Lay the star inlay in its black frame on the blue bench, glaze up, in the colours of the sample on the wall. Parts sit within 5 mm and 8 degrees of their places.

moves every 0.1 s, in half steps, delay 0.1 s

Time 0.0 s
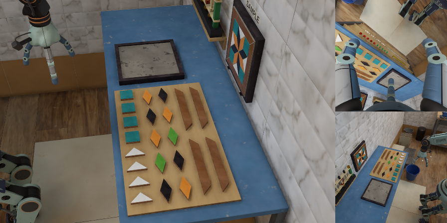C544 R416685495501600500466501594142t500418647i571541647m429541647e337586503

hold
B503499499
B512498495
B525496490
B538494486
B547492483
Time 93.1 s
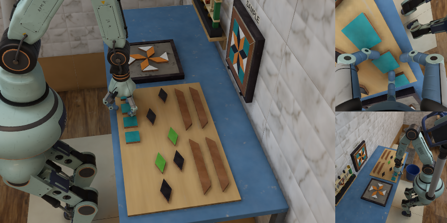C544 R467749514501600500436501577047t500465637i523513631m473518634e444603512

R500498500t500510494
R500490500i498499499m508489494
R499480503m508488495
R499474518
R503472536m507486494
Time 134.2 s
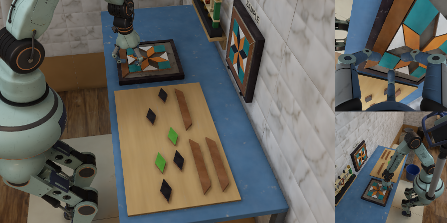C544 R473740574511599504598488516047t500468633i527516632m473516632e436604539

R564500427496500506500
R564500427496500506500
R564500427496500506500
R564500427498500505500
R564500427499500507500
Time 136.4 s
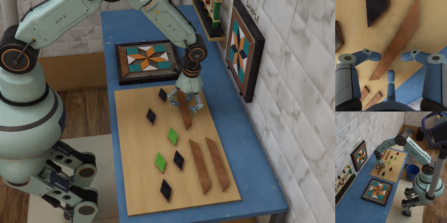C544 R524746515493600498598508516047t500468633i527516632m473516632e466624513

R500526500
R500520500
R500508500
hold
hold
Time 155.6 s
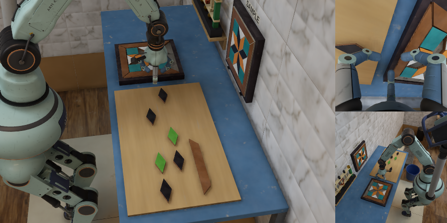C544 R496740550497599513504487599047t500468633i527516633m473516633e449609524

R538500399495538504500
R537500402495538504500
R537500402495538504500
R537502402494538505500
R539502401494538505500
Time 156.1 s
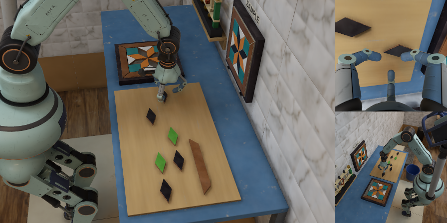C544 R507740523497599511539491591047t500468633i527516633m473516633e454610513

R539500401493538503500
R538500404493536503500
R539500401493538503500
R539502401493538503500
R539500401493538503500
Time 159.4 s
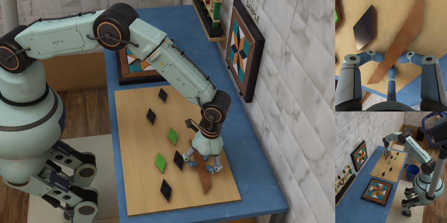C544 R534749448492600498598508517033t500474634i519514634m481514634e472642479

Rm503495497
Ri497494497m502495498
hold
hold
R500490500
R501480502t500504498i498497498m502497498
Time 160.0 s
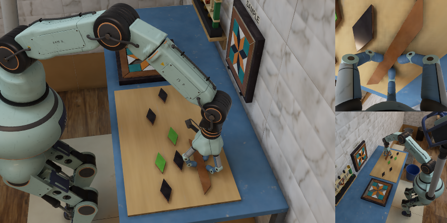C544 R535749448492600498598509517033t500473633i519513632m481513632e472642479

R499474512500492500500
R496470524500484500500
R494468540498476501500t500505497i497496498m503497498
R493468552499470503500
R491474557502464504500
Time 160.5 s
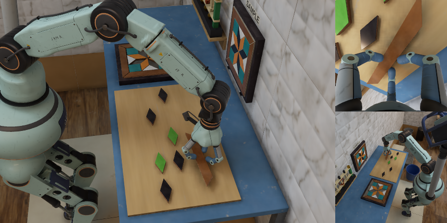C544 R534742453492600496596509528031t500473633i518513631m482513631e470635483

R490482560502462504500
R488490560500462504500
R489496562502462504500
R489500562502462504500
R490498560502464504500
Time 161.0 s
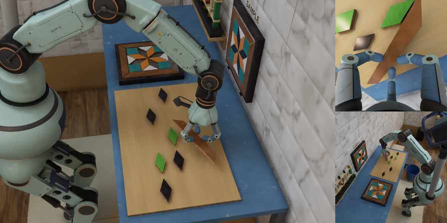C544 R531739469491599494580511559030t500473633i517512631m483512631e468628492

R490498560502462504500
R488500560502462504500
R488500560502464504500
R489500562503462503500
R491498561503462503500
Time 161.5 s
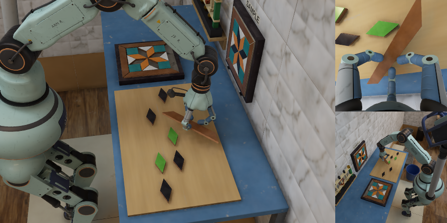C544 R528739486490599491554513583030t500473633i517512631m483512631e466624501

R490498561503462503500
R488500560503462503500
R488500560503462503500
R490498560503464503500
R490498561503462503500
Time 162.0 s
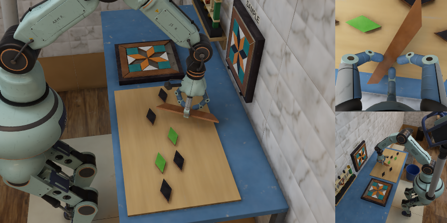C544 R525739502491599490521511597030t500473633i517512631m483512631e464621509

R488500560503462503500
R488500560503462503500
R489500562504462505500
R490498560504462505500
R490500560503462503500
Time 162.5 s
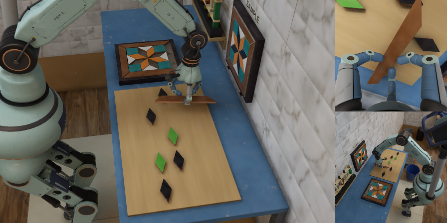C544 R522739519491599490485509599030t500473633i517512631m483512631e463620517

R489500562503462503500
R489500562504464505500
R490498560506464504500
R490498560506462504500
R488498560506462504500
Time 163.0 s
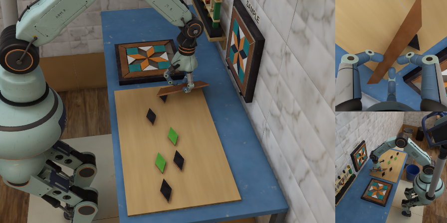C544 R520739535491599490452504588030t500473633i517512631m483512631e461620524

R489500562506462504500
R490500560506464504500
R490500560506464504500
R490500560506462504500
R490498560506464504500
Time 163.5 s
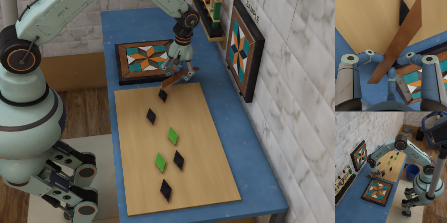C544 R517739552491599492424498565030t500473633i517512631m483512631e460622531

R490500560506464504500
R490500560506464504500
R490500560508462503500
R490498560508462503500
R488500560509462505500
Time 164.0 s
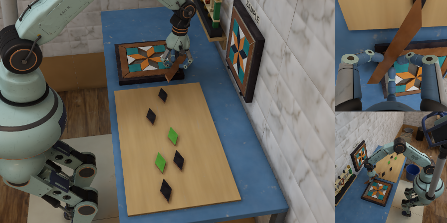C544 R514738568490599494407492535030t500473633i517512631m483512631e459625539

R490500560509464505500
R490500560508464503500
R491500557506466504500
R491500552506468504500
R493506543506474504500
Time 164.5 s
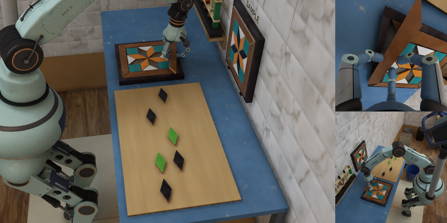C544 R511739585487599497401487500030t500473633i517512631m483512631e459629546

R495514533505480502500
R496514520504488500500
R496510511
R500504504500498500500
hold
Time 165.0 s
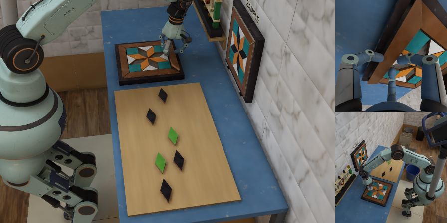C544 R509741592486599498402486484030t500473633i517512631m483512631e459633550

hold
hold
hold
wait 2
R500510500
R500520500
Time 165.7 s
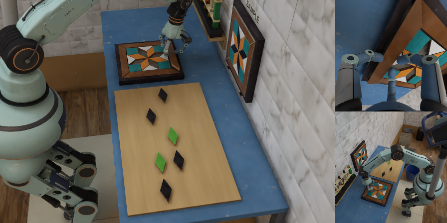C544 R510742593486599498402486483030t500473633i517512631m483512631e459634550

R501518502497502499500
R503508501
R503502501500500500500
hold
hold
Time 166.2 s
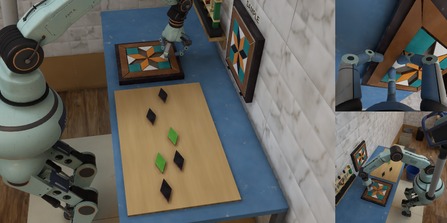C544 R510745593486599497402486484030t500473633i517512631m483512631e460636551

hold
Ri499497499m500497499
Rt500501498i503500500m496500500
Rt500497500i508502502m492502502
Rt500496500i510503502m491503502
Ri509503502m492503502
Ri504502500m496502501
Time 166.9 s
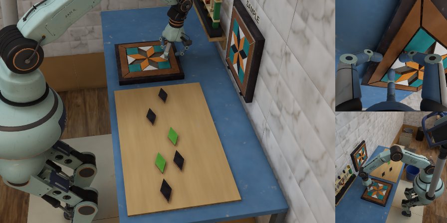C544 R510745593486599497402486484041t500470633i524514633m476514632e460636551

hold
hold
R500494500
R500486500
R497480488500504500500
R495480469500510500500
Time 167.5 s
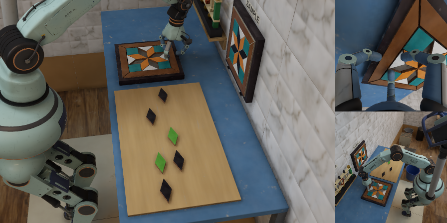C544 R510743593486599497402486484046t500469633i527515632m473515633e460635551

R490486445497518499500
R485492423496526500500
R482498407496530500500
R482500398496534500500
R481498395496536500500
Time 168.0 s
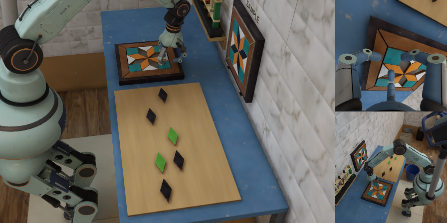C544 R506741574486599498401486506046t500469633i527515632m473515633e458625542

R482498396496534500500
R482500396495534498500
R481500395495534498500
R481498395495534498500
R481498395495534498500
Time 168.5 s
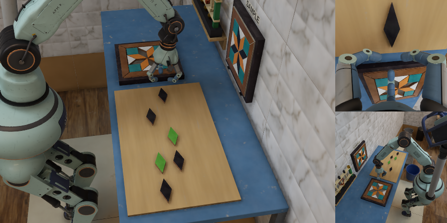C544 R501740545487599499408488538046t500469633i527515632m473515633e455615528

R481500395493536499500
R481500395493536499500
R481504399495534498500
R481514405496530495500
R484520417494526496500
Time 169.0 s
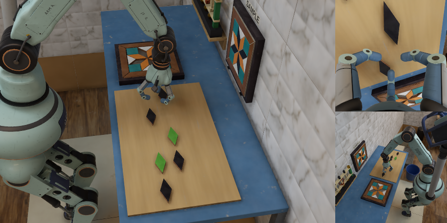C544 R496741517489599499425492566046t500469633i527515632m473515633e452609514

R487520433495522498500
R492516453497516499500
R495512474497510499500
R497508488
hold
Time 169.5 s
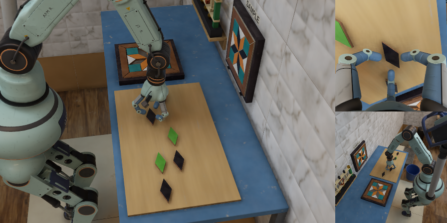C544 R493745504491600498437495577046t500469633i527515632m473515633e453610508

hold
hold
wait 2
R502514499
R502526499
R502520499
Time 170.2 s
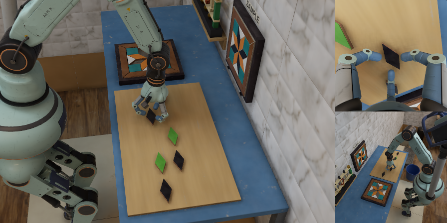C544 R493747503491600498437496577046t500469633i527515632m473515633e454610507

R500508500
hold
hold
Rt500505500i495497500m506497500
Rt500511500i490494500m511494500
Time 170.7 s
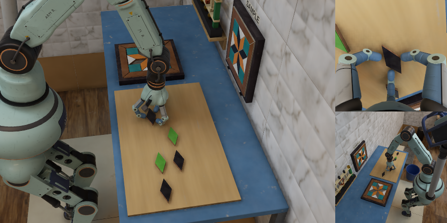C544 R493750503491600498437496577046t500469633i527515632m473515633e456612507

Rt500510500i490494500m511494500
Rt500508500i495497500m505497500
Rt500501497i497498497m503499496
Rt500503496i493496495m506498494
Rt500503495i492495494m507498494
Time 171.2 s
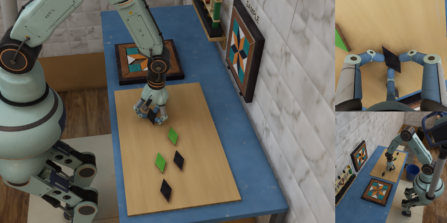C544 R494749503491600498436496577035t500475635i523514634m478512635e456612507

Rt500504497
Ri493496496m506500497
hold
hold
R500492500
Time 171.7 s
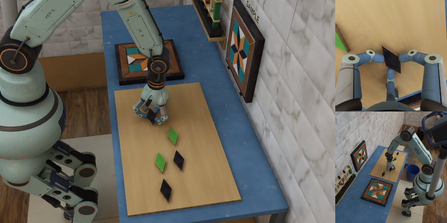C544 R493749503491600498437496577035t500475632i523513632m478511632e456612507

R501480502500502500500
R501474517500506500500t500502499i494497497m506501498
R502470539500514500500i495497498m504501499
R502470563499522498500
R502472578499528498500i494497497
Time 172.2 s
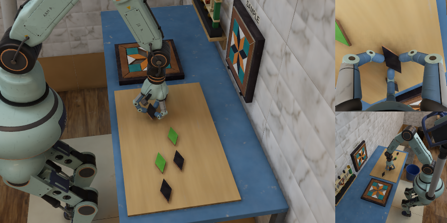C544 R494744507491600498441496580035t500475632i524513632m479512632e453609509

R503478589497532499500m504501498
R505484594497536499500i493496496m505500498
R504492595499536498500t500502499i492496496m506500498
R504498595500536496500
R503502593500534496500
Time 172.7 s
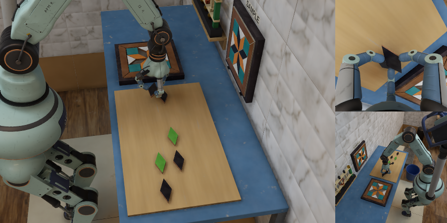C544 R495739531492600499467499595035t500475632i524513633m479512632e449607519

R505502592499534498500
R504500595499536498500
R504500595501536497500
R503500593500534496500
R504500595500534496500
